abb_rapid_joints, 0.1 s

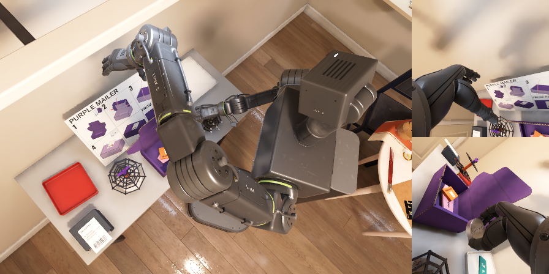R joints -33 38 -19 131 -9 -31 15, 341 -173 133, 42 -4 -91, 77 55 33, 41, tips 13 13 104, 18 67 105, 3 65 105, -11 61 102, -23 62 92. L joints 135 7 -116 77 104 -68 66, 568 -31 568, 0 0 -100, -100 0 0, 81, tips 13 10 103, 18 -89 104, 3 -90 105, -11 -90 102, -24 -88 86. Torso joints 879. Base. Camera 326 328 1194, -4 -37 -93, -95 -28 15
T_ROB_R: MoveAbsJ [-32.6,38.2,-18.6,130.6,-8.8,-30.8,14.9], vmax, fine, tool0;
T_ROB_R: g_MoveTo 40.8;
T_ROB_R: Set_thumb [12.9,12.7,104.2];
T_ROB_R: Set_index [17.6,66.9,105.1];
T_ROB_R: Set_middle [3.0,65.2,104.9];
T_ROB_R: Set_ring [-10.8,60.5,101.8];
T_ROB_R: Set_little [-23.0,61.7,91.9];
T_ROB_L: MoveAbsJ [134.7,6.6,-116.1,77.2,104.1,-67.7,66.0], vmax, fine, tool0;
T_ROB_L: g_MoveTo 80.6;
T_ROB_L: Set_thumb [12.7,10.3,103.3];
T_ROB_L: Set_index [17.7,-89.1,104.2];
T_ROB_L: Set_middle [3.3,-89.6,105.2];
T_ROB_L: Set_ring [-10.5,-90.1,102.1];
T_ROB_L: Set_little [-23.6,-87.9,85.7];
Set_torso [879.1];
Set_base [0.0,0.0,0.0];

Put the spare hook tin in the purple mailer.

T_ROB_R: MoveAbsJ [-18.7,28.6,-29.8,127.3,-8.6,-47.5,9.3], vmax, fine, tool0;
T_ROB_R: g_MoveTo 26.4;
T_ROB_R: Set_thumb [13.7,24.8,102.4];
T_ROB_R: Set_index [17.2,58.6,104.6];
T_ROB_R: Set_middle [3.2,62.0,104.2];
T_ROB_R: Set_little [-23.0,61.6,91.9];
Set_base [0.1,-0.1,0.0];
